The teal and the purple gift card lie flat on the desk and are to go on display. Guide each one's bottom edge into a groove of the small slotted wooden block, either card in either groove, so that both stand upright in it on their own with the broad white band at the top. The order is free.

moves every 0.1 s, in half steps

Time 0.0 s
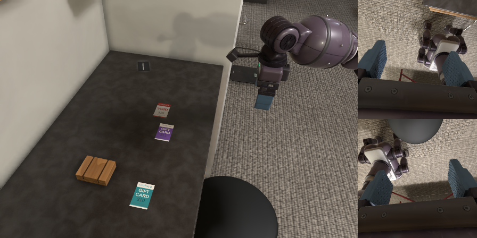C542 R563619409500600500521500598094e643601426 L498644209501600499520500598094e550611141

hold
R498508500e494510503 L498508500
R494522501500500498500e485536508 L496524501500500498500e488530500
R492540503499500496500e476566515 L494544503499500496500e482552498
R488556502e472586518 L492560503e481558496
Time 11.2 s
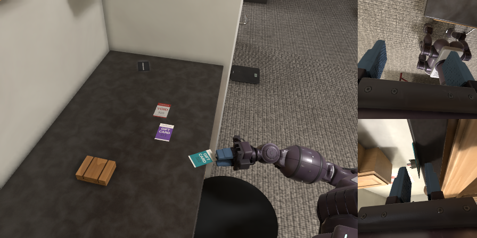C542 R538690411401500485500600500026e667706397 L498669209501600499520500598094e557610147

R473500497
R482500498
hold
hold
hold
R500500500500500500474
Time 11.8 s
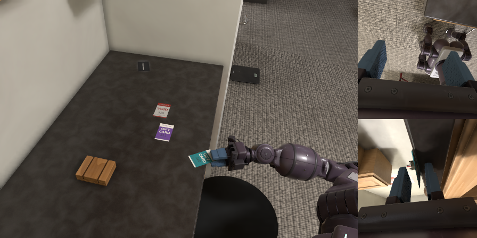C542 R534690410401500485500600500026e665704402 L498669209501600499520500598094e557610147

hold
hold
hold
hold
hold
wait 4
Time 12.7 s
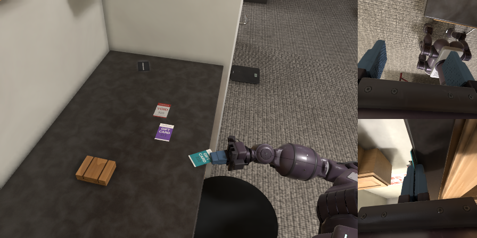C542 R534690410401500485500600500000e665704402 L498669209501600499520500598094e557610147

R500496500
R500490498
R500476498
R500460500e504448530
R500460500e506450528
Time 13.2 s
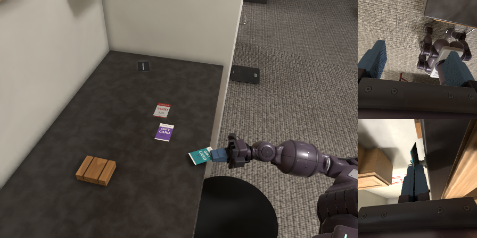C542 R534685410401500485500600500000e665698405 L498669209501600499520500598094e557610147

R500480500
hold
hold
R500498500
R494490497504496501500
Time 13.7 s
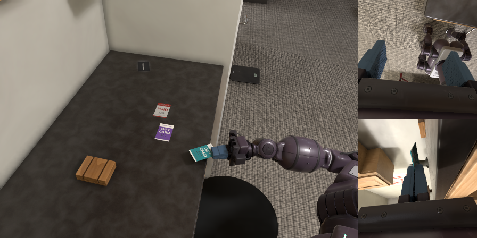C542 R534682410401500485500600500000e666695407 L498669209501600499520500598094e557610147

R481476494512486502500
R464456491523476505500
R450438486531466508500
R441430481538460509500
R437432480540460511500e387494563
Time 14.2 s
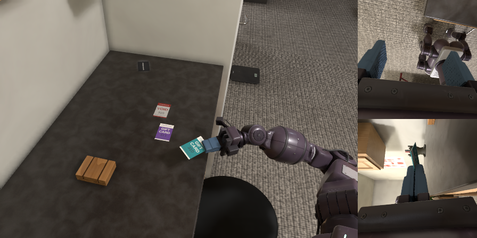C542 R525670407407501463493598520000e649701415 L498669209501600499520500598094e557610147

R433436481540460511500e385476563
R431440483541462509500e381464560
R429446483541462509500e380454554
R429452483541462509500
R427456483541462509500
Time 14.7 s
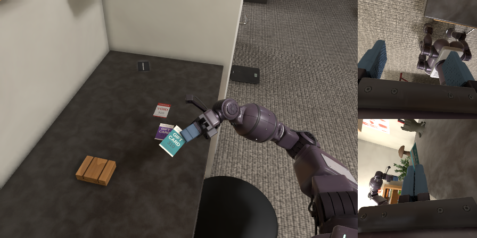C542 R507655403425512435472583548000e618692430 L498669209501600499520500598094e557610147

R427460483543464506500
R429468485541468507500e402412523
R438474490535472506500e421414514
R447480493531476504500e428426507
R451486492529478504500e428442501
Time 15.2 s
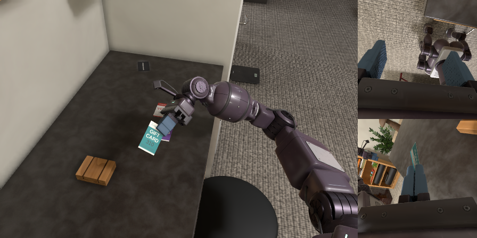C542 R491647399444533424452562562000e594671435 L498668209501600499520501598094e557610147

R449490493529478504500
R449488495529478504500
R451486494529478504500e415468483
R447490493531476504500e412470477
R443494493533474504500
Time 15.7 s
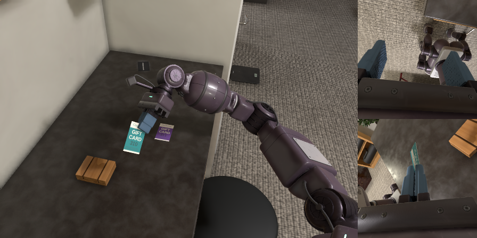C542 R478644398459551424437544564000e573662432 L498668209501600499520501598094e557610147

R436498492535472504500
R431500493539470505500
R425502494543468504500
R421508494545466504500
R419516494547464502500
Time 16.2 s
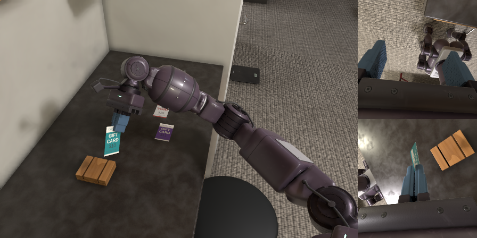C542 R460644396477574437418521554000e545654418 L498669209501600499520501598094e557610147

R421524496549464502500
R423530498549464502500
R428540501549464502500
R436550502545468502500
R448558503534474502500
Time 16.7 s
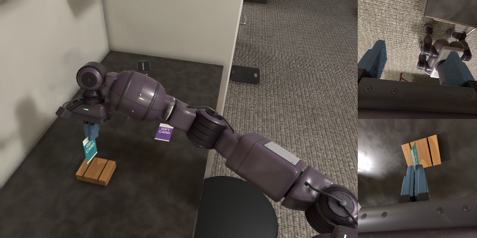C542 R441652396492594467405503530000e524642396 L498669209501600499520501598094e557610147

R464556503522484501500
R480546503
R492534501
R496518501500500500500
hold
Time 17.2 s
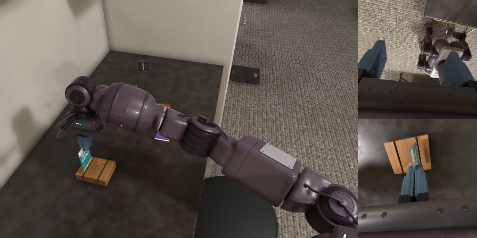C542 R436662396494597475403500523000e520643390 L498669209501600499520501598094e557610147

hold
hold
hold
R500502500
R500504502
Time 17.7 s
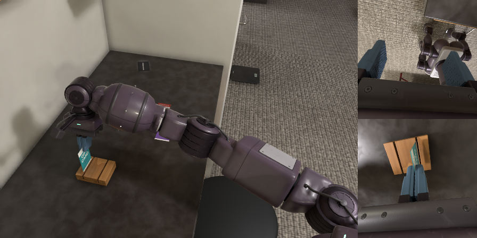C542 R436662396494597475403500523000e520643390 L498669209501600499520500598094e557610147

R499508504
R497512504
R498512500
R500512500
R502510500
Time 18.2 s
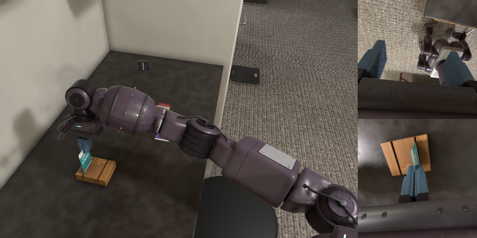C542 R436665397494597475403500523000e520645390 L498669209501600499520500598094e557610147

R500510500
R500512500
R500512500
R500512500
R500510500
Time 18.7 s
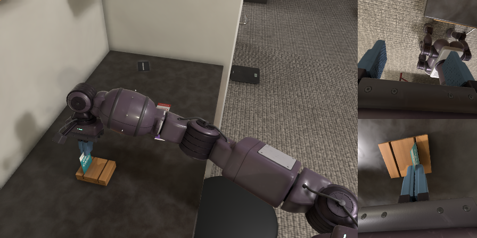C542 R436668396494597475403500523000e520647392 L498669209501600499520500598094e557610147

R500512500
R500512500
R500512500
R500512500
R500512500
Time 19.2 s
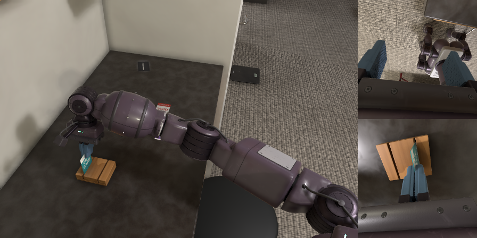C542 R436670396494597475403500523000e521649393 L498668209501600499520500598094e557610147

R500500500
hold
hold
hold
hold
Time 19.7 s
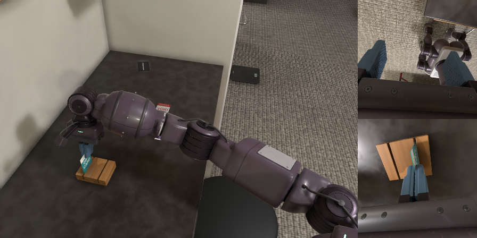C542 R436670396494597475403500523000e521649392 L498669209501600499520500598094e557610147

hold
R500500500500500500526
hold
hold
hold
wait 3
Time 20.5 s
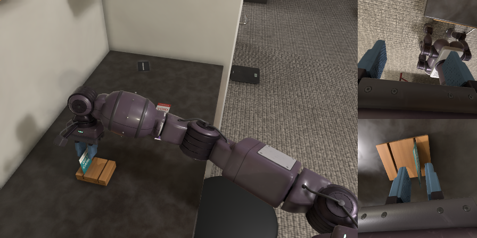C542 R436670396494597475403500523026e521649392 L498669209501600499520500598094e557610147

hold
R500494500
R500482500
R500462502
R503438504502498502500
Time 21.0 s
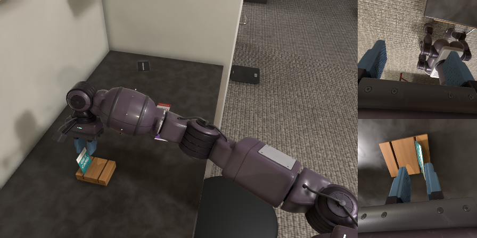C542 R436665397494597475403500523026e520646391 L498669209501600499520500598094e557610147

R512418513506492503500
R528408531511480507500
R545418551516472512500
R561444565514468516500
R572474571511466519500
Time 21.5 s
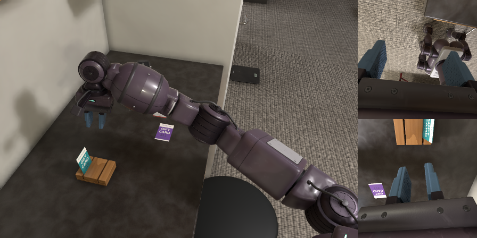C542 R446646408489598484401489502026e527638399 L498669209501600499520500598094e557610147

R580500574507466521500e599532610
R586518573505468524500
R590534571503470526500
R587548565499474526500
R582560558497476527500e637526573
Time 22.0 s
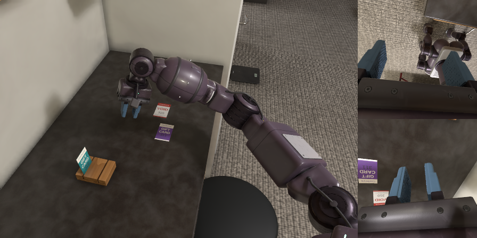C542 R468654426471594483409468476026e555648424 L498669209501600500520500598094e557610147

R577564552497478527500e647500559
R572568545497480527500e641478544
R565574538497482525500e629472528
R552576529497484523500e601466513
R541570523497486521500
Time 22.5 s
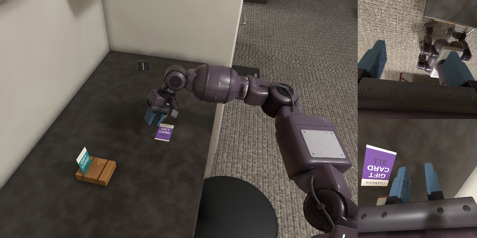C542 R483672435455586476423449462026e588643434 L497668209501600499520500598094e557610147

R530558516496492517500
R515552508
R503532504
hold
R504496501
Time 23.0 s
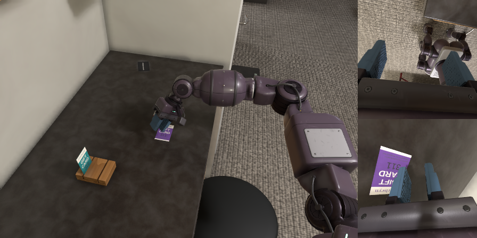C542 R487679437451583473427444461026e595640435 L498668209501600499520500598094e556610147

R500500500
hold
R497510504
R497518510
R495528511
